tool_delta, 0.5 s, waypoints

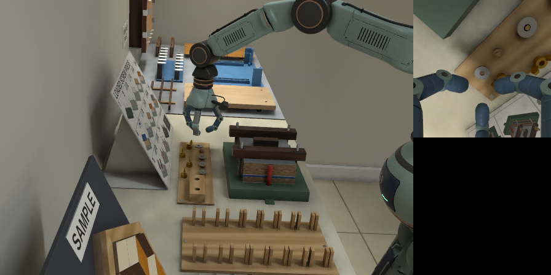R 19 625 1488, -1 100 0, -96 -1 -28, 34, tips 0 -27 132, 21 12 132, -21 12 132. Base. Camera 671, 3 40 92, 100 -7 0

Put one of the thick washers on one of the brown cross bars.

R500499519500501504502t500501500i502501501m498500501
